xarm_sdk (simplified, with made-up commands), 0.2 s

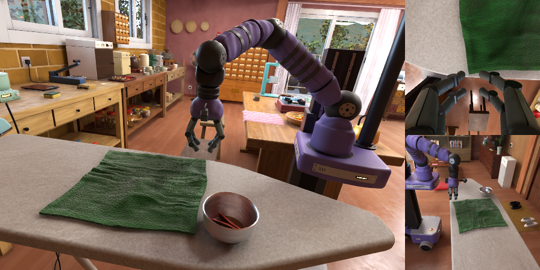R 394 -414 938, -8 -2 -100, 25 -97 0, 24, tips 18 -20 147, 18 20 147, -18 20 147, -18 -20 147. Camera 972 -243 1201, -89 -27 -36, -32 94 8
arm.set_servo_cartesian([393.6, -414.2, 937.7, -180.0, 5.0, 14.5])
arm.set_gripper_position(160)
arm.move_thumb(18.4, -20.0, 146.6)
arm.move_index(18.4, 19.8, 146.9)
arm.move_middle(-18.4, 20.1, 146.8)
arm.move_ring(-18.4, -20.1, 146.6)

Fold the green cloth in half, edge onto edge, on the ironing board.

arm.set_servo_cartesian([395.3, -419.6, 928.8, -180.0, 5.0, 16.0])
arm.set_gripper_position(161)
arm.move_thumb(18.4, -19.9, 146.9)
arm.move_index(18.4, 19.9, 146.1)
arm.move_middle(-18.4, 19.7, 146.1)
arm.move_ring(-18.4, -20.5, 146.8)
